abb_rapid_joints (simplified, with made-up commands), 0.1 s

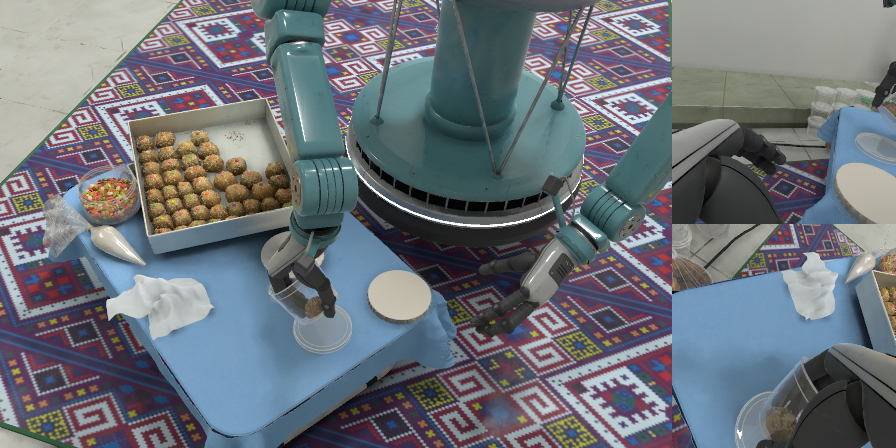R joints 47 4 -38 52 9 -74 135, 545 -140 77, 12 44 -89, -21 -86 -46, 31, tips 15 24 124, 21 69 125, 4 71 125. L joints 32 18 -64 40 25 30 63, 420 88 38, 4 -76 -65, -100 -4 -1, 92, tips 15 7 124, 21 -100 125, 4 -100 125. Torso joints 24. Camera 1102 39 851, -67 -18 -72, -28 96 2
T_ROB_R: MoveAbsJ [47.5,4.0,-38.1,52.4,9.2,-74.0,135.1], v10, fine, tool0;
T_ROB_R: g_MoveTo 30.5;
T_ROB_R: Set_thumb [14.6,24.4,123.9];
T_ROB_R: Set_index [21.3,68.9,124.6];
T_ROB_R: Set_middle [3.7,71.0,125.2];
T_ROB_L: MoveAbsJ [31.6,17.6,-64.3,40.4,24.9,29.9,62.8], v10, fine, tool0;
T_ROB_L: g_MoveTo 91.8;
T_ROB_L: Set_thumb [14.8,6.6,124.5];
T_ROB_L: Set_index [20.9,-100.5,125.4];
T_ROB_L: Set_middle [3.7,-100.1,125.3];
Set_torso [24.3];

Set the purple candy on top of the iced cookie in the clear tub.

T_ROB_R: MoveAbsJ [47.2,6.0,-36.1,53.5,13.0,-72.2,138.7], v100, fine, tool0;
T_ROB_R: g_MoveTo 15.6;
T_ROB_R: Set_thumb [14.3,28.2,123.3];
T_ROB_R: Set_index [21.2,68.9,125.2];
T_ROB_R: Set_middle [3.9,67.3,124.2];
T_ROB_L: MoveAbsJ [31.5,17.8,-64.1,40.8,24.9,29.7,62.6], v20, fine, tool0;
T_ROB_L: g_MoveTo 91.7;
T_ROB_L: Set_thumb [14.8,6.5,124.5];
T_ROB_L: Set_index [20.8,-100.4,125.4];
T_ROB_L: Set_middle [3.8,-100.3,125.3];
